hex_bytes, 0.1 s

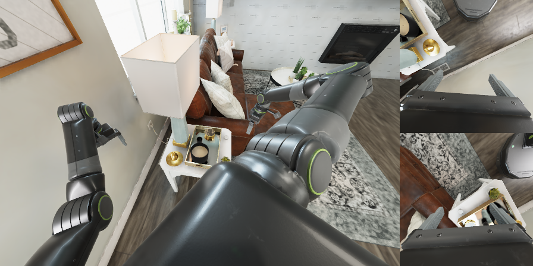R 322 584 555, 0 100 0, -66 0 -75, 110. L -381 483 311, 0 100 0, -66 0 -75, 110. Camera 1536, 0 76 65, 100 0 0

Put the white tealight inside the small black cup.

7FA8028A48008008000008078048A2800800800000
